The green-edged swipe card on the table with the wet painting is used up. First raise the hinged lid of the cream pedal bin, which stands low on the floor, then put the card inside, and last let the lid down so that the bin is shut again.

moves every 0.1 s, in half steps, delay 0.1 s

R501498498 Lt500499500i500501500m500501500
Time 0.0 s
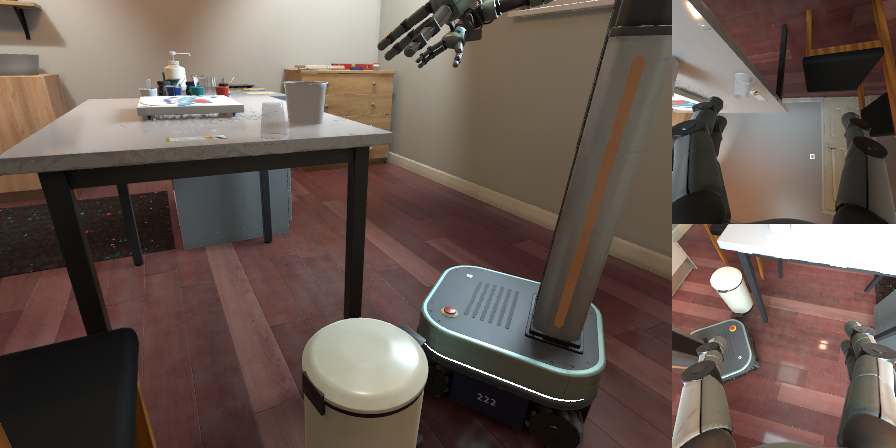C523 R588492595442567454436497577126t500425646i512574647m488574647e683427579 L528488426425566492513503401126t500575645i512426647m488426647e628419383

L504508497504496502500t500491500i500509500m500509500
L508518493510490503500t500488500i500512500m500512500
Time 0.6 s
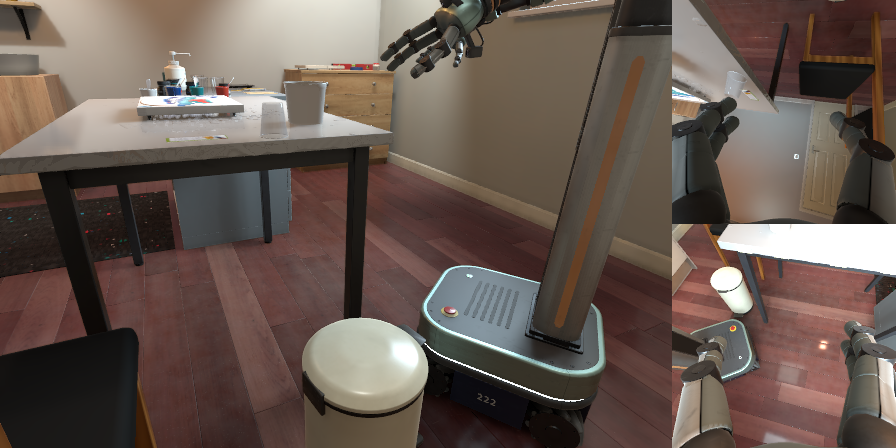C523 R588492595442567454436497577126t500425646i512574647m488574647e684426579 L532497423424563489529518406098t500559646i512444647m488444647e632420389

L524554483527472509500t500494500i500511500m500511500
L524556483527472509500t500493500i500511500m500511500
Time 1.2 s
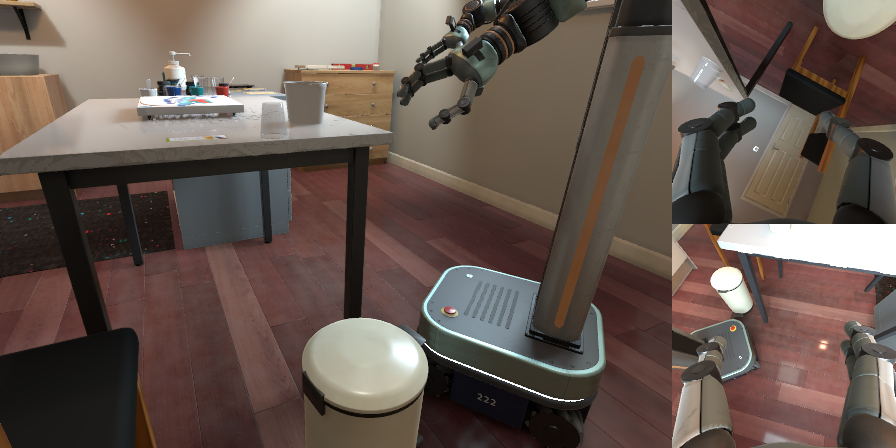C523 R588492595442567454436497577126t500425646i512574647m488574647e684426579 L540514418422560482552545427067t500546646i512463647m488463647e635425398

L525554486527472509500t500491500i500504500m500504500
L527554487527472509500t500491500
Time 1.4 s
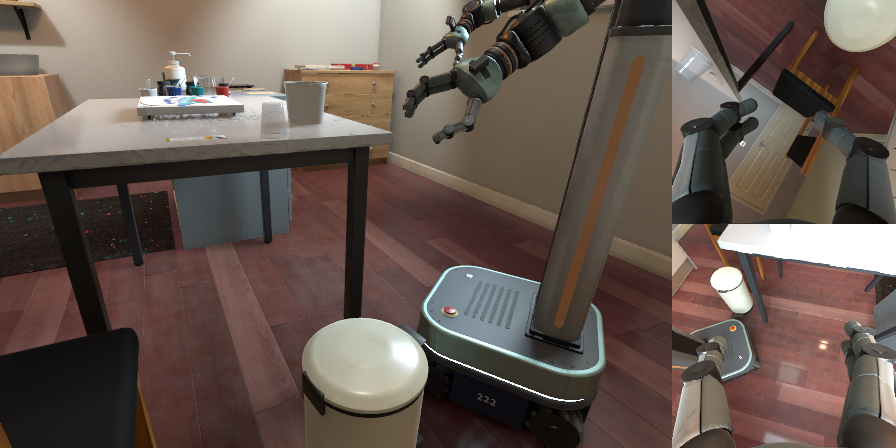C523 R588492595442567454436497577126t500425646i512574647m488574647e684426579 L542519417422559480556554437059t500541646i512465647m488465647e634427400

L527554487527472509500t500494499i500506499m500506499
L527554487527472509500i500501500m500501500
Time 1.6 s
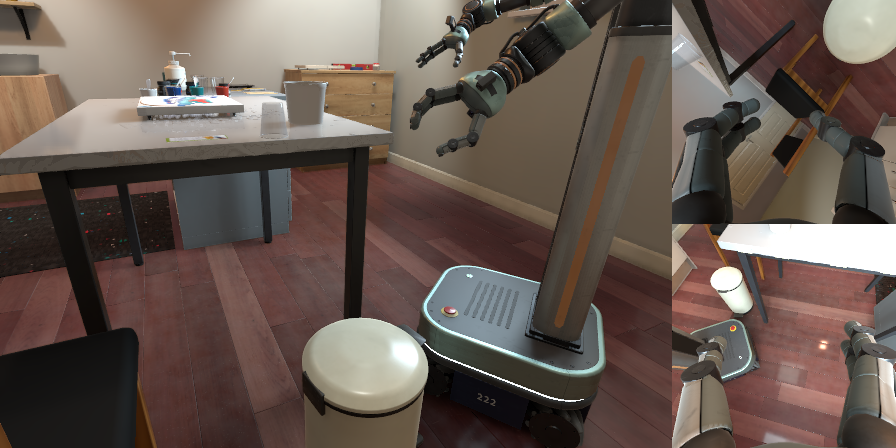C523 R588492595442567454436497577126t500425646i512574647m488574647e684426579 L545525416422558478560561448052t500536646i512467647m488467647e633429403

L527554487527470509500t500493499i500505499m500505499
L528554485526470511500t500499500i500499500m500499500
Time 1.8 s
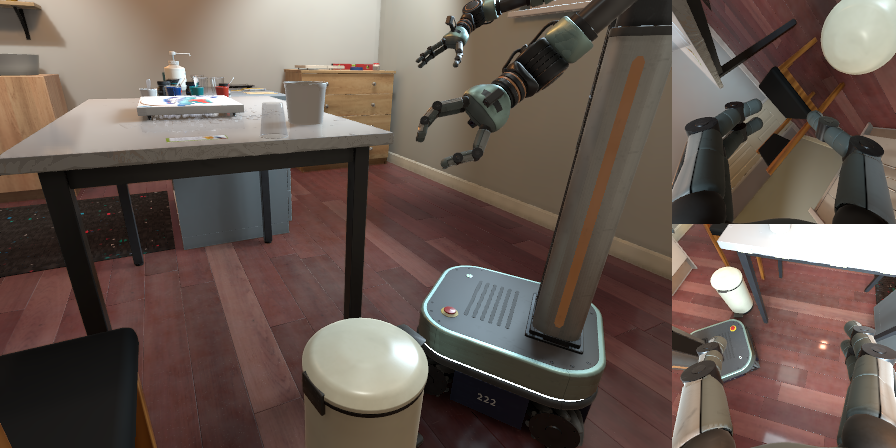C523 R588492595442567454436497577126t500425646i512574647m488574647e684426579 L548530414422557475562567460048t500534645i512468647m488468647e632431405

L528556485528472512500
L530556486528472512500
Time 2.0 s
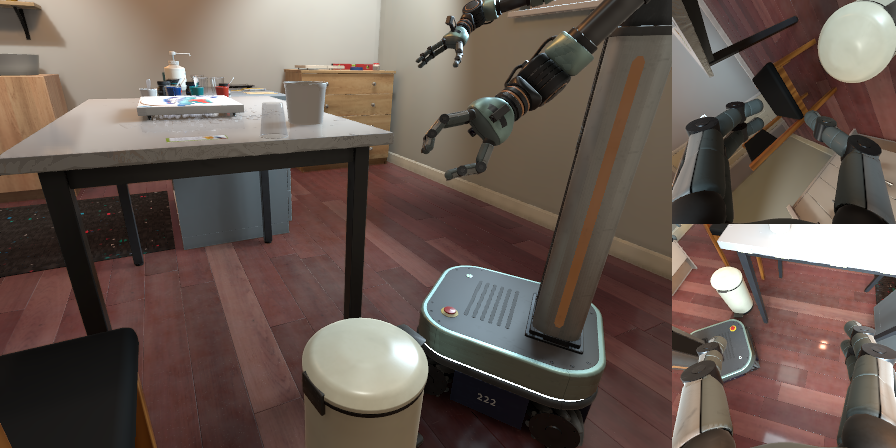C523 R588492595442567454436497577126t500425646i512574647m488574647e684426579 L551536413422556473562573473047t500533645i512469646m488469646e629434408

L529552488528472512500
L529552488527472514500
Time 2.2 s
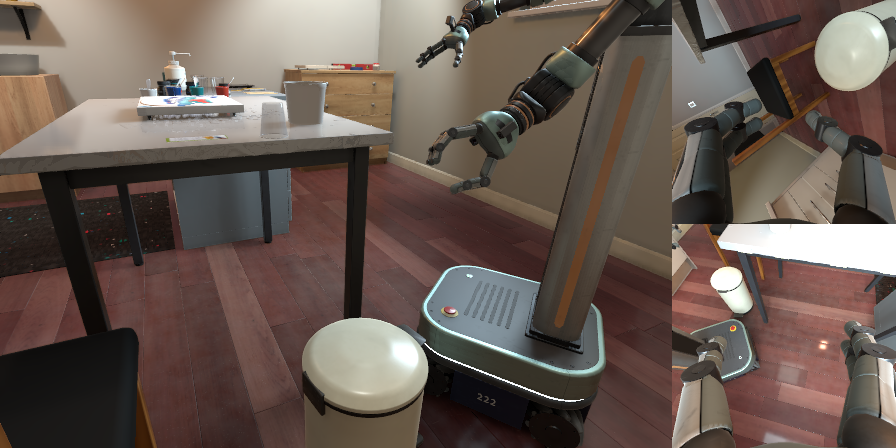C523 R588492595442567454436497577126t500425646i512574647m488574647e684426579 L554542412422556471561578486049t500533645i512468646m488468646e626437411

L526546489523476512500
L521536490519480507500
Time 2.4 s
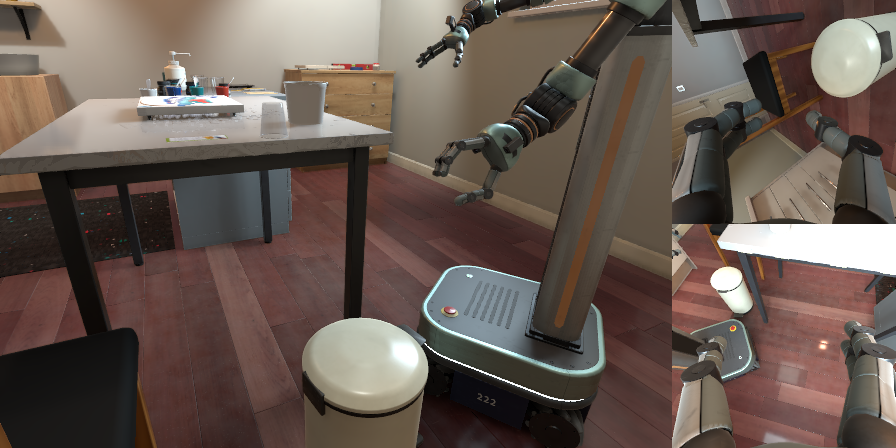C523 R588492595442567454436497577126t500425646i512574647m488574647e684426579 L556547411422554469558582498049t500534645i512468646m488468646e623440413

L513522493513486505500
L505510496
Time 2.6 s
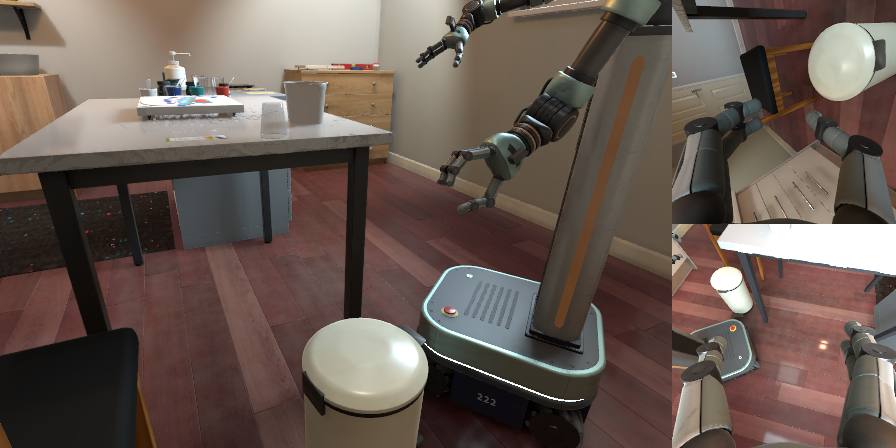C523 R588492595442567454436497577126t500425646i512574647m488574647e684426579 L558549410423555467556583505049t500534645i512468646m488468646e621441415

L501502498
hold
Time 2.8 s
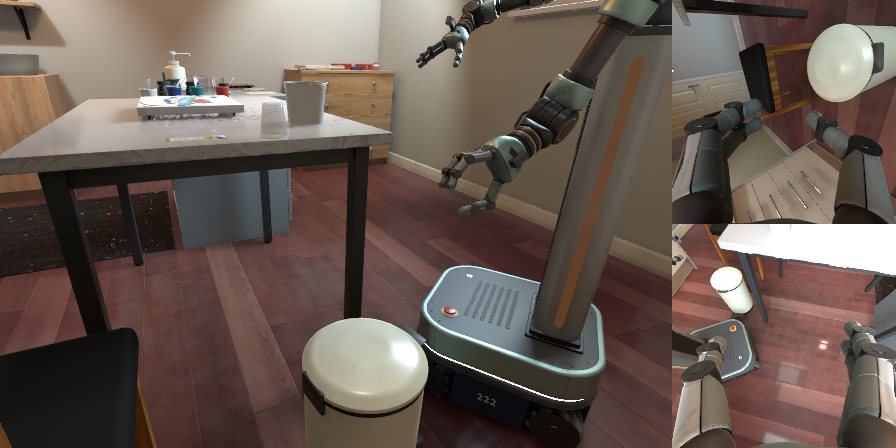C523 R588492595442567454436497577126t500425646i512574647m488574647e684426579 L558549410423555467556583506049t500534645i512468646m488468646e620442415

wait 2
R498500499
R498504499 L501504498
R498510499e500512500 L501512498e500512500
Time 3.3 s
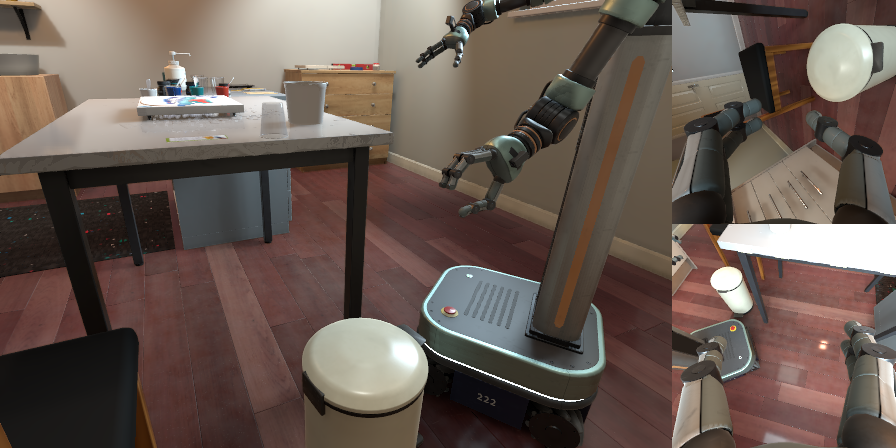C523 R588492595442567454436497577126t500425646i512574647m488574647e683427578 L558549410423555467556583506049t500534645i512468646m488468646e620442415

R499520497e502522501 L498522499e501524498
R501528498e504530502 L498530499e504532497
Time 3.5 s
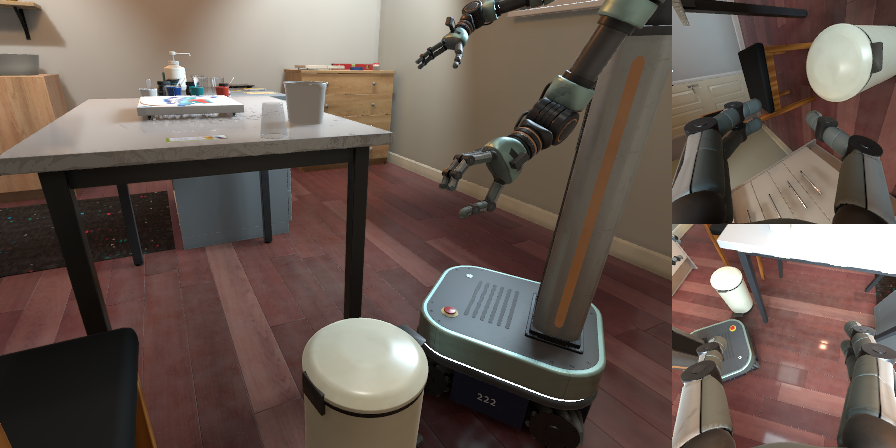C523 R588494595442567454436497577126t500425646i512574647m488574647e683429578 L558551410423555467556583506049t500534645i512468646m488468646e620444415

R501536498e502538501 L501538498e501538498
R500544500e498544499 L501546498e497546501
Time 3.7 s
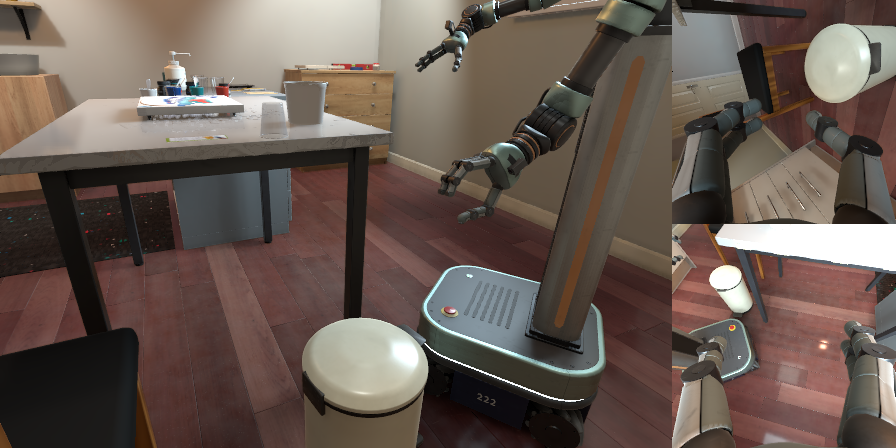C523 R588497595442567454436497577126t500425646i512574647m488574647e683433578 L558555410423555467556583506049t500534645i512468646m488468646e620448415

R498550499e496550495 L498552499e491550504
R498552499e496550495 L498554499e488550505
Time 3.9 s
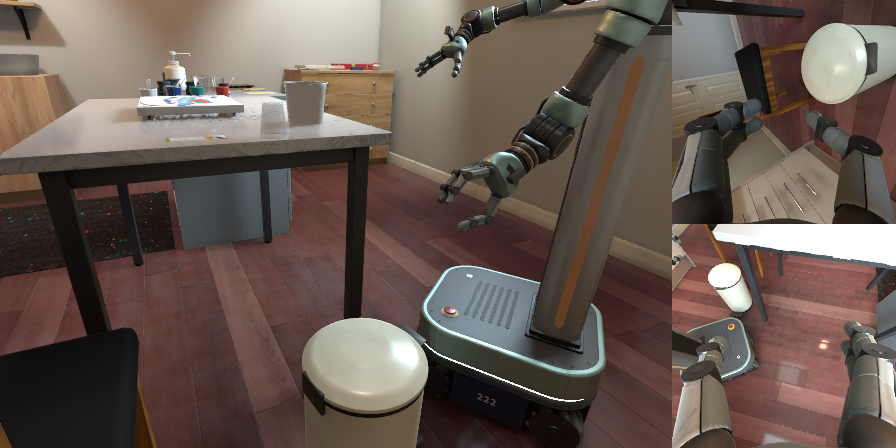C523 R588502595442567454436497577126t500425646i512574647m488574647e683438578 L558560410423555467556583506049t500534645i512468646m488468646e619453416

R498546499e498546499 L498546499e496546503
R499544497e500544500 L500544500e499544502
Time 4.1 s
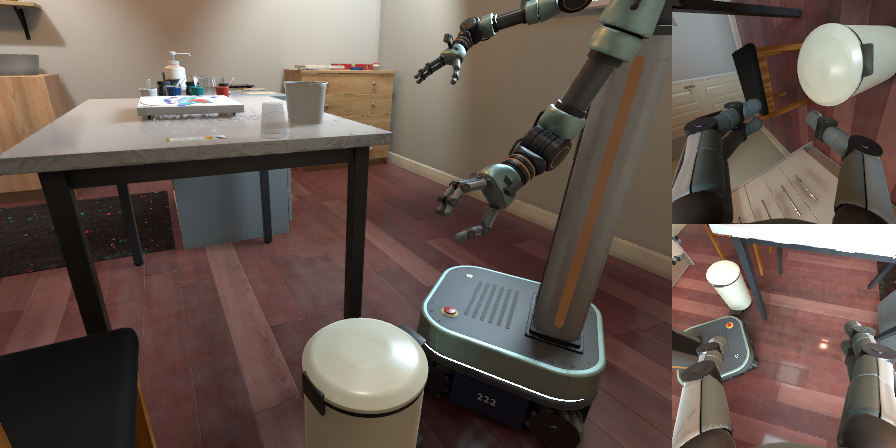C523 R588508595442567454436497577126t500425646i512574647m488574647e683443578 L558565410423555467556583506049t500534645i512468646m488468646e619458416

R501542498e500544500 L501544498e500544500
R501542498e500544500 L501546498e497544501
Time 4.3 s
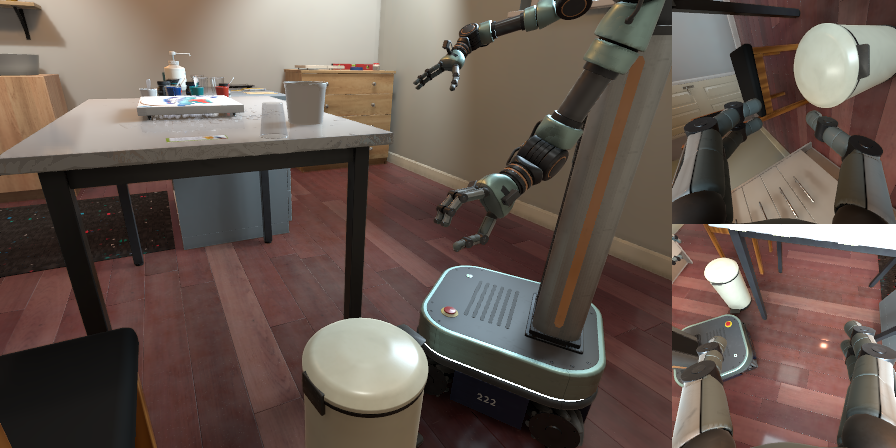C523 R588512595442567454436497577126t500425646i512574647m488574647e683448578 L558570410423555467556583506049t500534645i512468646m488468646e619462416

R500540500e502542501 L499542497e501544498
R498540499e500544500 L500542500e500542500
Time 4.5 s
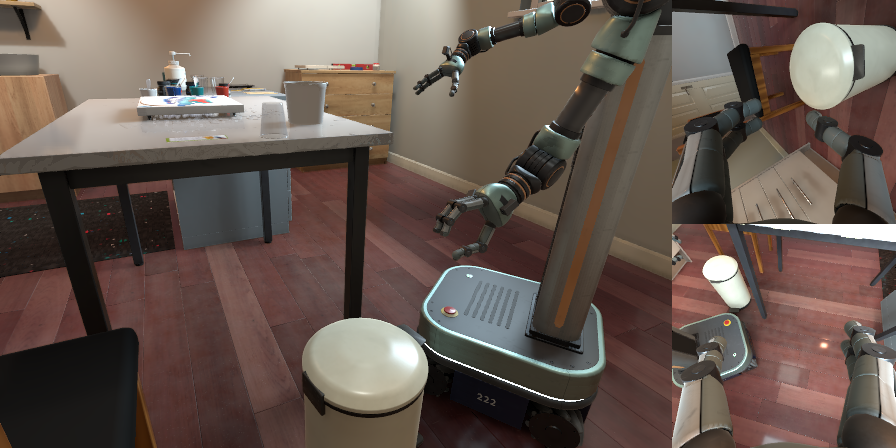C523 R588517595442567454436497577126t500425646i512574647m488574647e683452578 L558575410423555467556583506049t500534645i512468646m488468646e618467416

R499542497e500544500 L500542500e500542500
R499540497e500542500 L500540500e502542501
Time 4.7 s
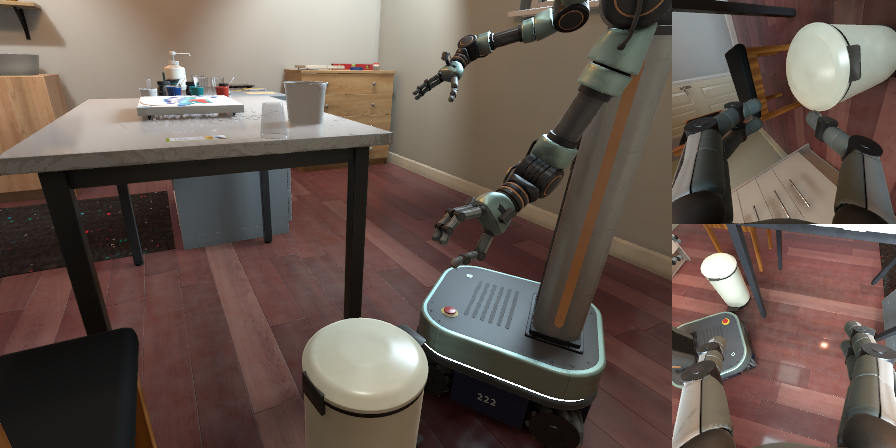C523 R588521595442567454436497577126t500425646i512574647m488574647e682457578 L558579410423555467556583506049t500534645i512468646m488468646e618471416

R501538498e502540501 L501540498e504540497
R500538500e502540501 L501540498e504540497
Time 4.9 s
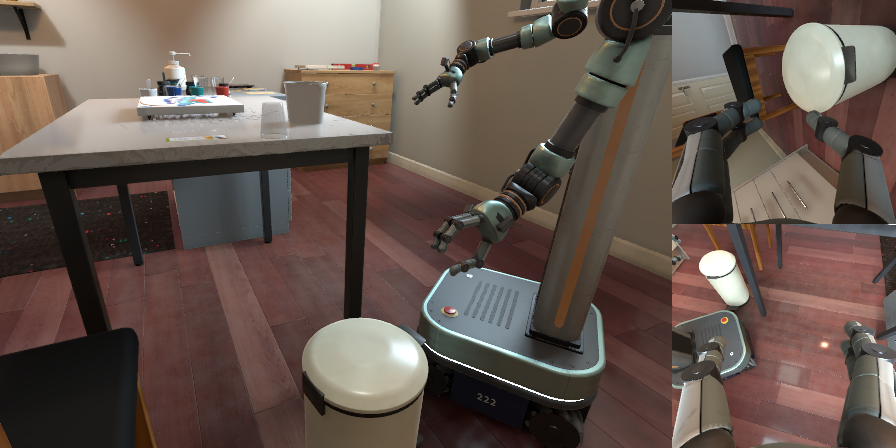C523 R588526595442567454436497577126t500425646i512574647m488574647e683461578 L558583410423554467556583506049t500534645i512468646m488468646e619476416

R500542500e500542500 L500544500e499544502
R499542497e500544500 L498544499e500544500
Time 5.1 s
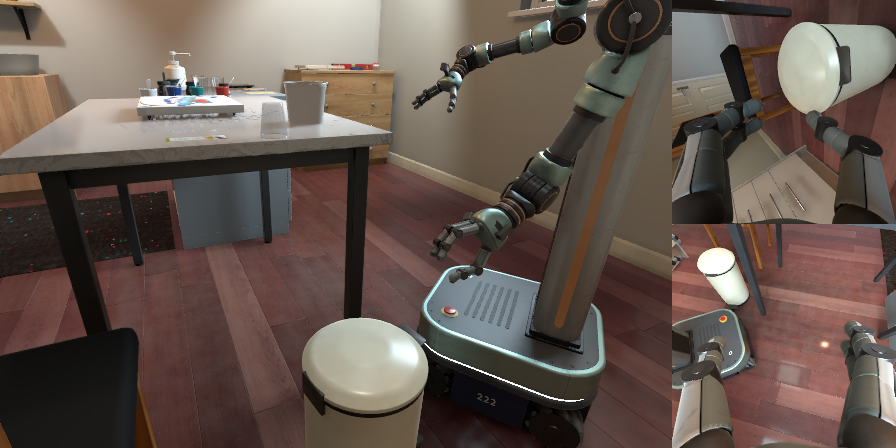C523 R588530595442567454436497577126t500425646i512574647m488574647e683465578 L558587410423555467556583506049t500534645i512468646m488468646e619480416

R499542497e500544500 L498544499e499546502
R499542497e500544500 L501544498e501544498
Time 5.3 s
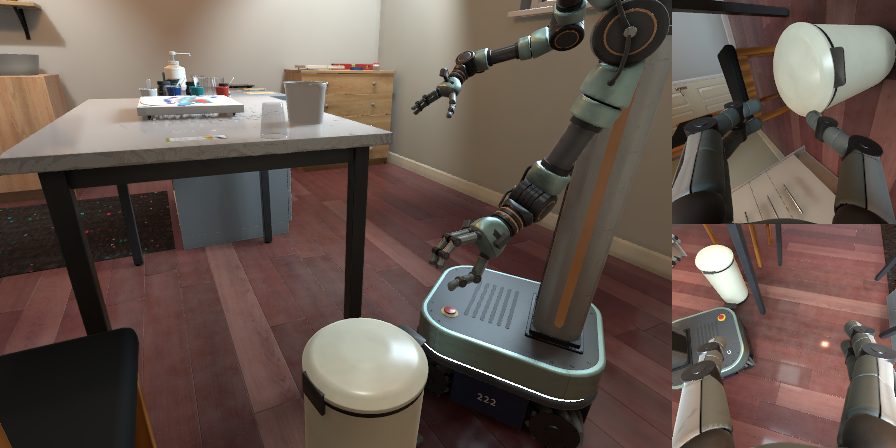C523 R588534595442567454436497577126t500425646i512574647m488574647e683470578 L558592410423555467556583506049t500534645i512468646m488468646e619485416

R500542500e500544500 L500544500e500544500
R500544500e500546500 L500546500e500546500
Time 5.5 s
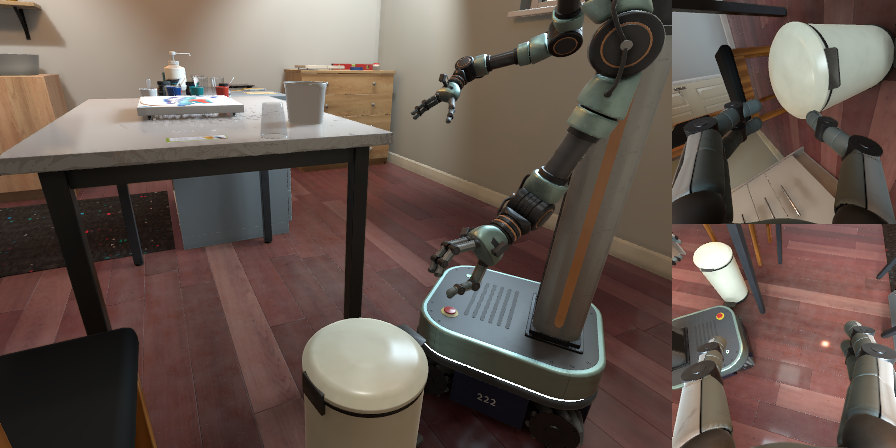C523 R588539595442567454436497577126t500425646i512574647m488574647e683474578 L558597410423555467556583506049t500534645i512468646m488468646e619489416

R500542500e500544500 L500544500e500544500
R499544497e500544500 L501544498e500544500
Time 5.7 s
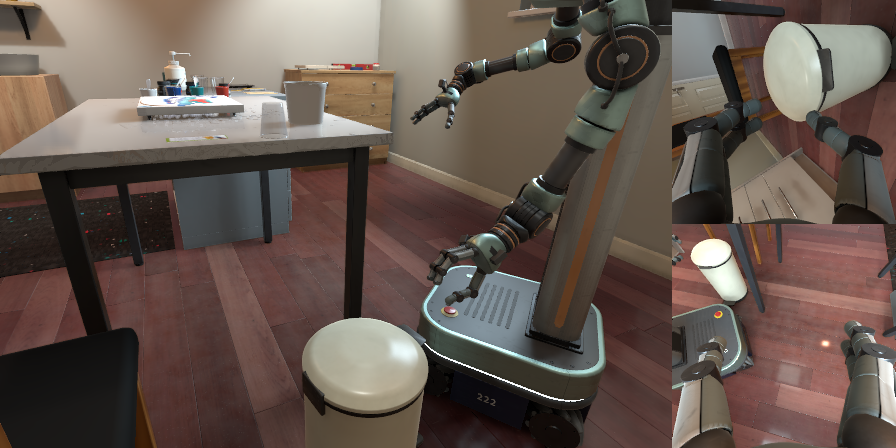C523 R588544595442567454436497577126t500425646i512574647m488574647e683479578 L558601410423555467556583506049t500534645i512468646m488468646e619494416

R499542497e500544500 L501542498e500542500
R501538498e502542501 L499540497e501542498
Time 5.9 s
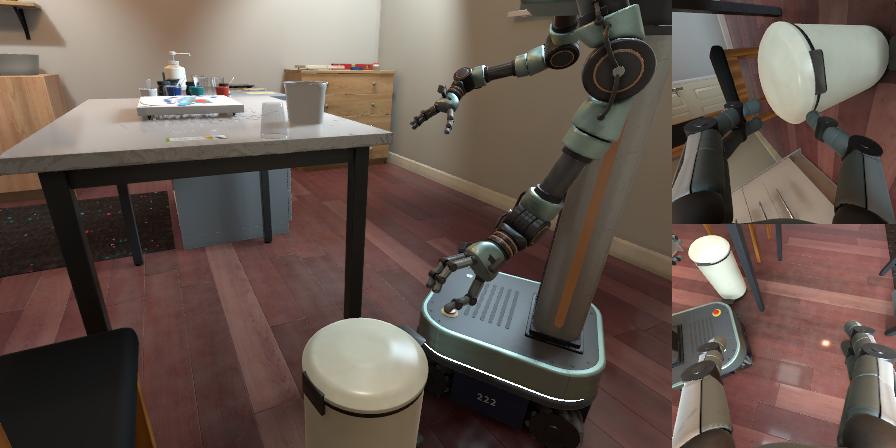C523 R588548595442567454436497577126t500425646i512574647m488574647e683483578 L558606410423555467556583506049t500534645i512468646m488468646e619498416

R500540500e502542501 L498542499e501542498
R500544500e500544500 L500544500e500546500
